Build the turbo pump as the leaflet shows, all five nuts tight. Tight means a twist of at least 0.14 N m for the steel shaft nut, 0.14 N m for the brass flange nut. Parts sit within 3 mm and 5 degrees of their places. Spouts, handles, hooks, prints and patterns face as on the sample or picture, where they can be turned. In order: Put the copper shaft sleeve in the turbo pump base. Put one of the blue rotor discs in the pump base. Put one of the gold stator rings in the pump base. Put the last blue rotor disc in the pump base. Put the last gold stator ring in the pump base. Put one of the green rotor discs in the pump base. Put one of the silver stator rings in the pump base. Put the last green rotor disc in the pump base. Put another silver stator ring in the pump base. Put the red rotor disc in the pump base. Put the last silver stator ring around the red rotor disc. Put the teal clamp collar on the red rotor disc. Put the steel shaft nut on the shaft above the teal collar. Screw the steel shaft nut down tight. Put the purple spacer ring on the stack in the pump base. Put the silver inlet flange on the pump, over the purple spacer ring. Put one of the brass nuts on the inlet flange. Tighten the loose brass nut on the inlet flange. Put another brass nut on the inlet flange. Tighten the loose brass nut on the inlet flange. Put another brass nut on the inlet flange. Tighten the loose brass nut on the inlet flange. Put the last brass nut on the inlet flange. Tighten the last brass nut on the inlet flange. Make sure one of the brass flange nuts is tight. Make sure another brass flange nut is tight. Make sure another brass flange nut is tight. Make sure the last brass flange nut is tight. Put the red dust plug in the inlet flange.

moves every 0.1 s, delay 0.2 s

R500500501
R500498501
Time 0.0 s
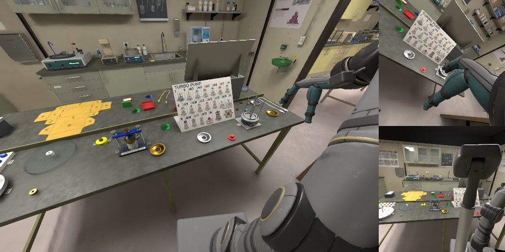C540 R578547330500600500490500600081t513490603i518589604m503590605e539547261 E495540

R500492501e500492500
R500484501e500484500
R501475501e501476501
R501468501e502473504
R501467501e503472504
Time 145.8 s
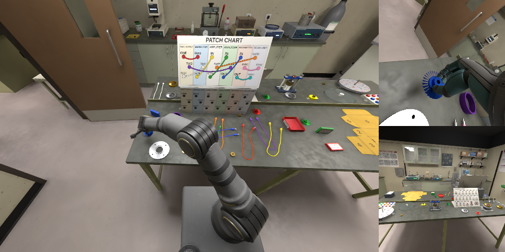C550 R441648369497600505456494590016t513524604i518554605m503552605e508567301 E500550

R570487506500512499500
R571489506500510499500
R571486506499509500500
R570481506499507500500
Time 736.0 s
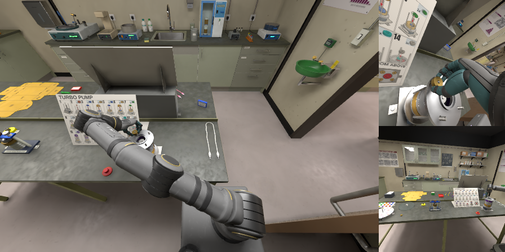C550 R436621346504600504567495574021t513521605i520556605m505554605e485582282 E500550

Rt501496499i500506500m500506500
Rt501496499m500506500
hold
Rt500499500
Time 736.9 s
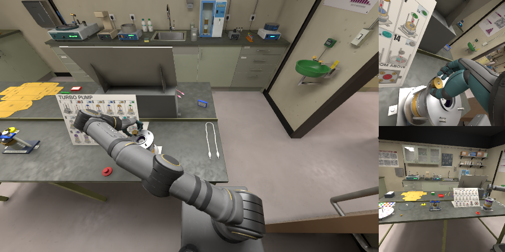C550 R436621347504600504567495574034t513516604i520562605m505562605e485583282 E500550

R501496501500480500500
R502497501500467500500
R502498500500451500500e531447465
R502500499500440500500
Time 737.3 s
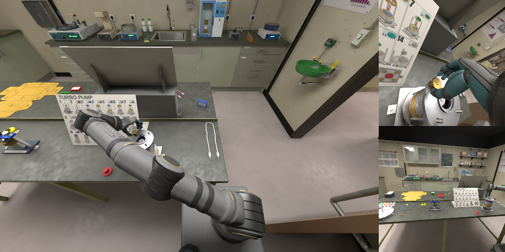C550 R436620347503600504559495580033t513516604i520562605m505562605e487578279 E500550

R502500499499433500500
R502501499499430501500
R502501500499432501500
R501500500500435501500
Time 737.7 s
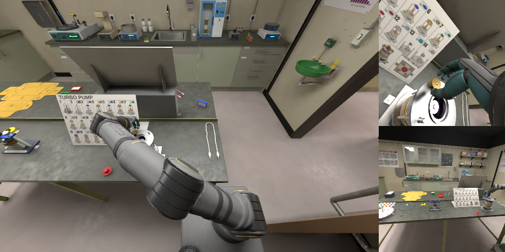C550 R436619347501600505502495600033t513516604i520562605m505562605e498561270 E500550

R501498501501438501500
R501497502501440501500
R502497503500440501500
R501497503499436502500
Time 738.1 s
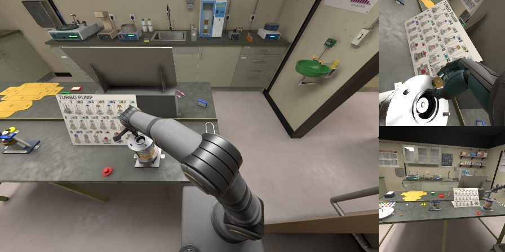C550 R435620346498600503433497574033t513516604i520562605m505562605e514552279 E500550

R500497503498432502500
R500497503497429503500
R500497503498432502500
R502500503498439502500
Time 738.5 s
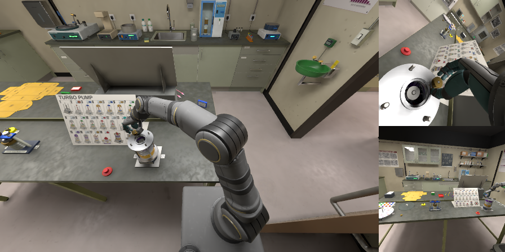C550 R435620346497600502401497512033t513516604i520562605m505562605e519556294 E500550

R503502502499452501500
R503503501499471500500
R503502501499487500500
hold
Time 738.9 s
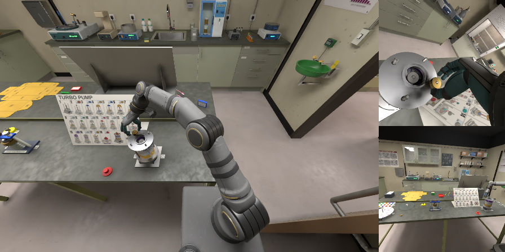C550 R435619346496600498418495443033t513516604i520562605m505562605e512573310 E500550

R502500500
hold
R501499500500500500500t500501500i500499500
Rt500504500i500495500m500496500
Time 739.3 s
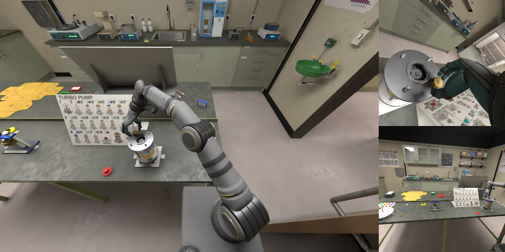C550 R435620347496600497425495434033t513516604i520562605m505562605e509579312 E500550

hold
Rt500504500i500495500
Rt500503500i499500500m501496500
Rt500503501
Rt500500501i499498500m500501500
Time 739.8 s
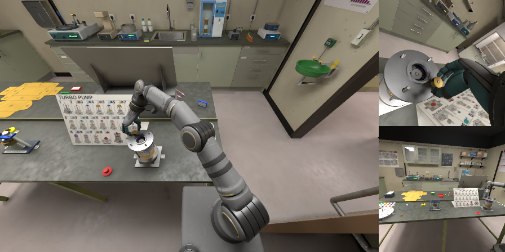C550 R435620347496600497425495434025t513520604i521558605m505558605e509579312 E500550

Rt500504499i500495499m500499499
Rt501510497i500493498m500496498
Rt501509497
Ri499494499
R501499500500501500500
R502499500500502500500t501509498i499492499m499495499
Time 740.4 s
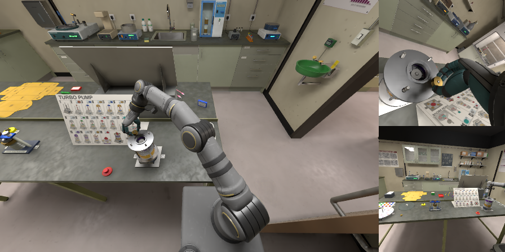C550 R435620347496600497425495434021t513524604i520557605m506557604e509579312 E500550

R501499500500504500500
R502499500500507500500
R501499500500517500500t501511497i499491498m500494499
R501499500500530500500t501509498i499492498m500496499e520459479
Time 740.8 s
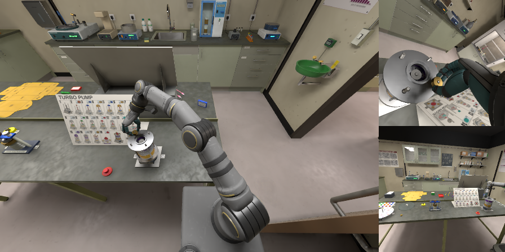C550 R435620347496600497423495436020t513524604i520557606m505556604e510578311 E500550

R501500499500546500500
R502500499500559500500t502508498i498494498m500498499
R502500499500567500500t502507498
R502501499501570500500i499496499m500499500
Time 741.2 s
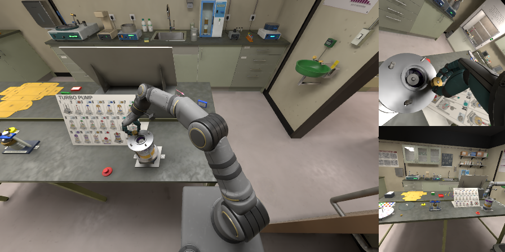C550 R435620346496600498406495467020t512523604i521555605m505555604e515567306 E500550

R502501499501568500500t502509498i499494499m500498500
R502500499501564500500t503514497i499492498m500495499
R501501500500561500500t503515496i498490497m500494498
R500501500500560500500t503513496
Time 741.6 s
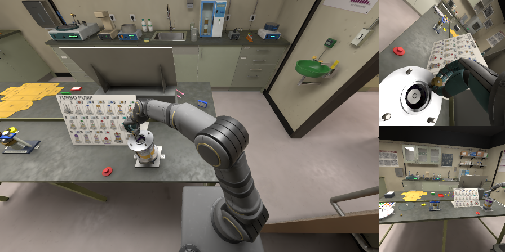C550 R435621347497600502410496543020t512524604i520557606m505556605e519554289 E500550

R500500500501562500500t502510497i498491498m500495498
R500500501502565499500t502509498i499492498m500497499
R500499501502569499500e445537476
R500499502502571498500
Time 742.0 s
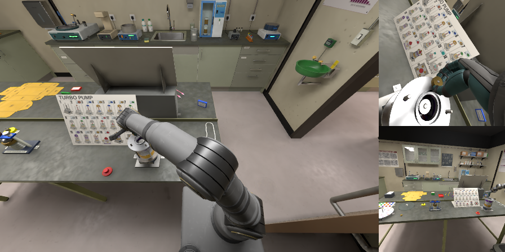C550 R435621346497600502458497591019t513524604i520556605m505555604e510553276 E500550

R500499501502570498500i499494498
R500500501502562498500t501509498i499495499m500499500
R500500500501551499500t502507498i499497499m501501500
R501501500501533499500t503506498
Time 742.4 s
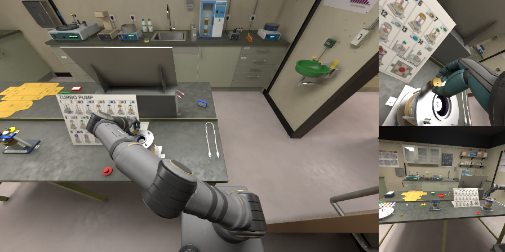C550 R436620347501600504535496593020t512521605i520554605m505554604e493567271 E500550

R501501500500517499500t504505499i499499500
Rt505508499i500498500
Rt505513497i499496499m500497499
Rt505517495i499493498m499495498
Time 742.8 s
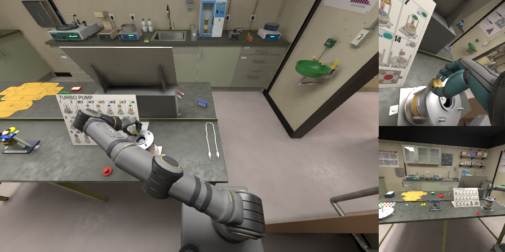C550 R435620347503600504567495574022t511521604i520555605m506555604e485583281 E500550

Rt504515496
Rt502507498i500497499m500498499
Rt500499500i501500500m501501500
Rt500499500i500501500m501502500
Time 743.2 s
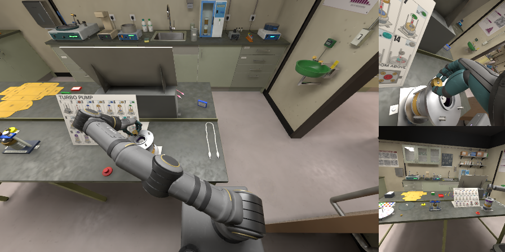C550 R435620347503600504567495574020t512522604i519555605m505555604e485584283 E500550

Rt500498500i500502500m500502500
Rt501498500i500503500m500503500
Rt501498500i500504500m500503500
Rt501496500i500506500m500505501
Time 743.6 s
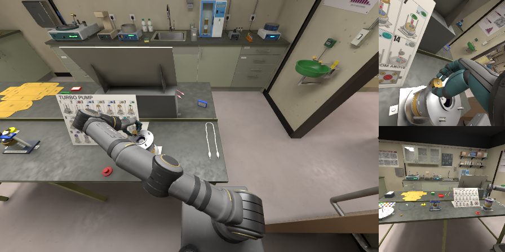C550 R435620347503600504567495574025t511519604i520556605m506557604e485584283 E500550

Rt501497500
hold
hold
R502499500m500501500
R502498500
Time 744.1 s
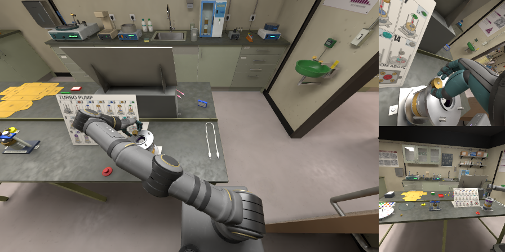C550 R435621347503600504567495574034t512516604i520563605m506562605e485584283 E500550

R502497500
R501496500500499500500
R501497500500497500500
R501498500500494500500
R501499500500488500500
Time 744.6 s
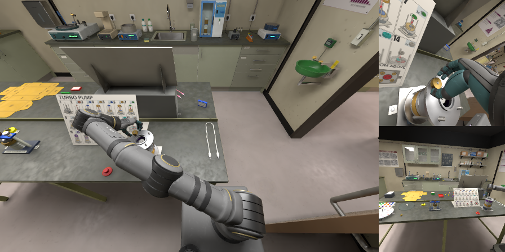C550 R435620346504600504567495574034t513516604i520563605m506563605e485584282 E500550

R502499501500478500500
R502499501500467500500
R502500500500456500500
R502501499500453500500
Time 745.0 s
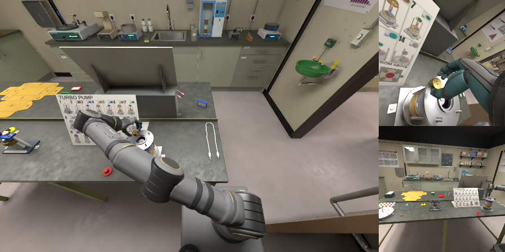C550 R435620346503600504558495581034t513516604i520563605m506563605e486578278 E500550

R502504499500455500500
R502505499500466501500
R501504500500479501500
hold
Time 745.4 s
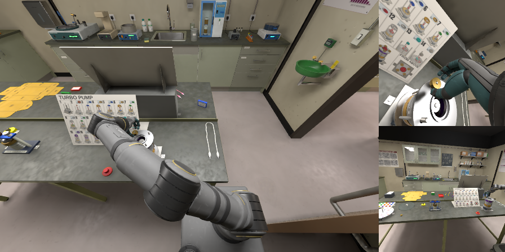C550 R436620347501600505512495599034t513516604i520563605m506563605e496563270 E500550

R501500501t499500500
hold
hold
Rt499505500i500495500m500495500
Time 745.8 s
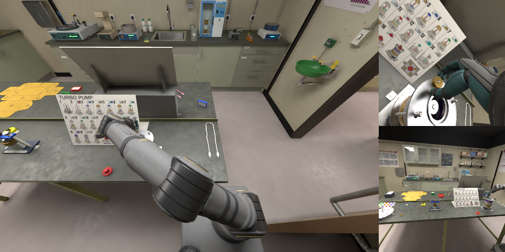C550 R435621346500600505493495600034t513516604i520563605m506563605e500559269 E500550

Rt499510500i500490500m500490500
Rt500507499i500497499m500497499
Rt501518495i499492498m499492497
Rt503525490i498488496m499490495
R501499502t503525490i498487496m499489496
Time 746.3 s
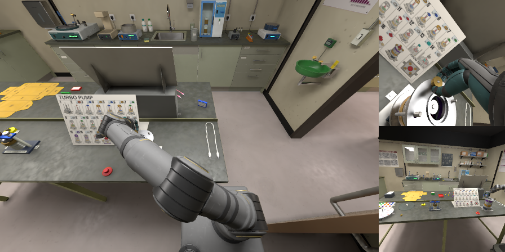C550 R436621346500600505493495600022t513522604i520557605m506556605e500559269 E500550

Rt503526490i498486496m500489496
Rm500490496
Rt503526489
hold
R501499501500504500500
R501499501500512500500
R501499501500519500500
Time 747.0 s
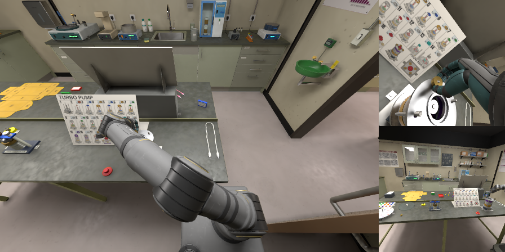C550 R436621346500600505493495600018t512524604i519556605m505554604e500560269 E500550

R501499502500523500500
R501499502500524500500
R501499502500525500500
R501499502500521500500
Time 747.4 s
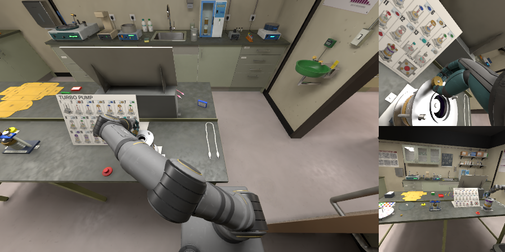C550 R436621346500600505510495599018t512524604i519556605m505554604e496563269 E500550

hold
R502499502500506500500
hold
hold
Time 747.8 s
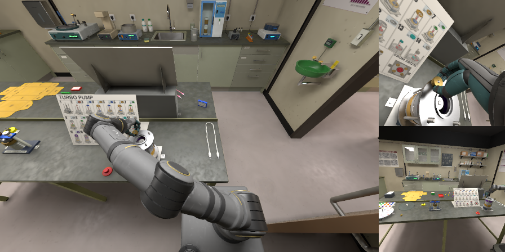C550 R436621346502600505533495594018t511524604i519555605m505554604e491569271 E500550

hold
R502499502500507500500
R501499502500514500500
R501499502500520500500t506526489
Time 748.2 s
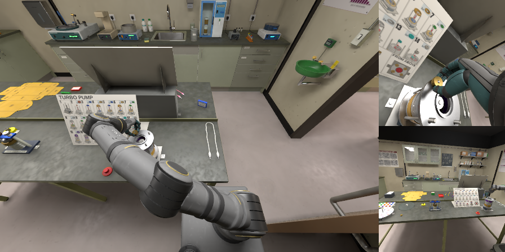C550 R436621346502600505535495594018t511524604i519555605m505554604e491569272 E500550

R501499503500522500500
R501499503500523500500
R502499502500522500500
R502499502500516500500
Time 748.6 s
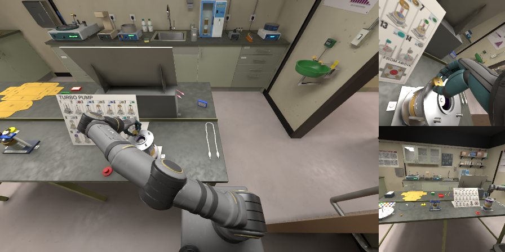C550 R435621346503600504554495584018t511524604i519555605m505554604e488575275 E500550

hold
hold
hold
hold
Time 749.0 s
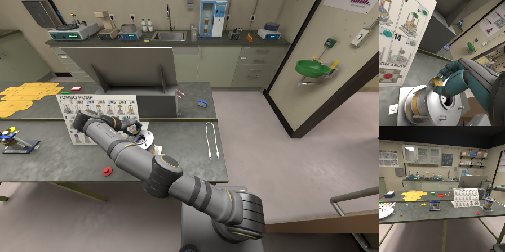C550 R435621346504600504567495574018t511524604i519555605m505554604e485583282 E500550

Rt505521493i499491497m500492497
Rt502507498i500497499m500497499
Rt500499500i500501500m500501500
Rt500499500i500501500
Rt500499500i500502500m500502500
Rt500499500i500503500m500503500
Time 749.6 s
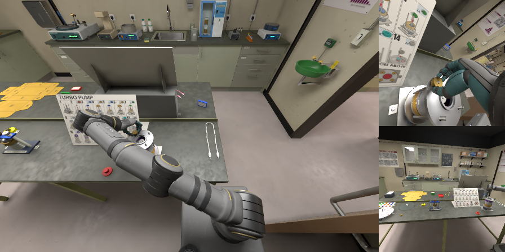C550 R435621346504600504567495574022t511521604i520556605m505555604e485584283 E500550

Rt501495499i500506500m500506500
Rt502495500i500504501m500505501
Ri500503500m500504501
Rt501499501
hold
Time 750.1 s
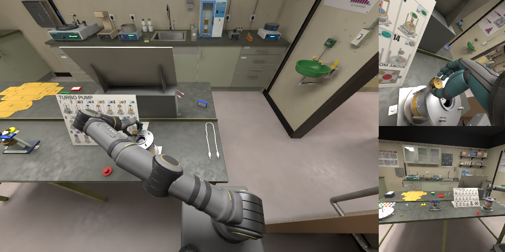C550 R436621347504600504567495574031t511517604i520561605m505560604e485584283 E500550

R501498500500499500500
R501497500500498500500
R501496501500495500500
R501496501500491500500
R501497501500480500500
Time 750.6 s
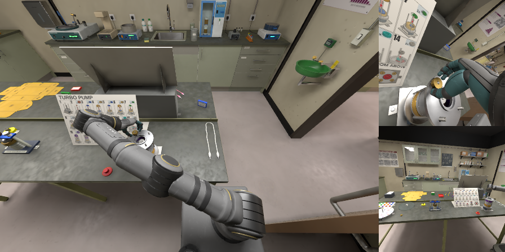C550 R435621346504600504567495574034t512516605i520562605m505562605e485584282 E500550

R502497500500467500500
R502498500500451501500
R502499499500439501500
R502501499500432500500
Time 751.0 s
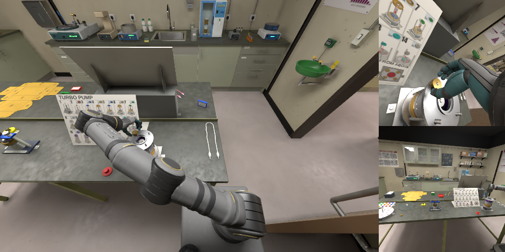C550 R435620347503600504552495585033t512516605i520562605m505562605e488576276 E500550

R502502499500430500500
R502501500500432500500
R501500501500435501500
R502498502500438501500
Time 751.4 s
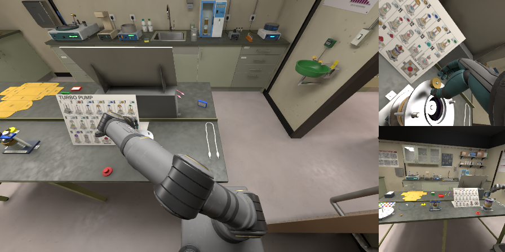C550 R435620347500600504482496598034t512516605i520562605m505562605e503558271 E500550

R501497503500440501500
R501497503500440501500
R501497502499436502500e512516548
R500497502498432502500
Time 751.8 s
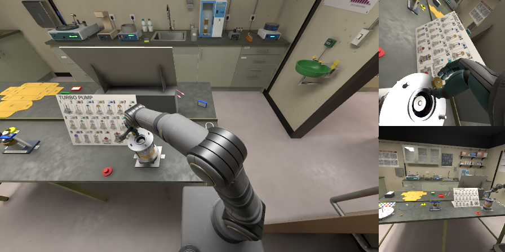C550 R435620346498600503421497562033t512516605i520562605m505562605e516552282 E500550

R500497502498429502500
R500498503498431502500
R502500503498439502500
R503503503498452501500
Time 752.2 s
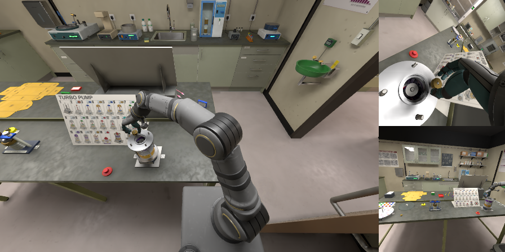C550 R435619346497600501400497492033t512516605i520562605m505562605e518559298 E500550

R503503501498471501500
R503502500499487500500
hold
hold
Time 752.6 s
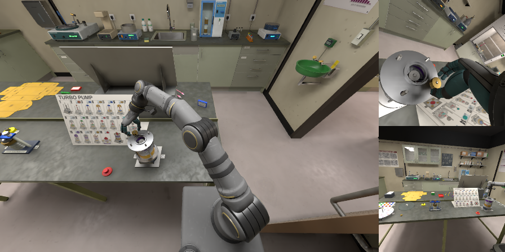C550 R435620346496600497423495437033t512516605i520562605m505562605e510577310 E500550

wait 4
R500499499
hold
hold
hold
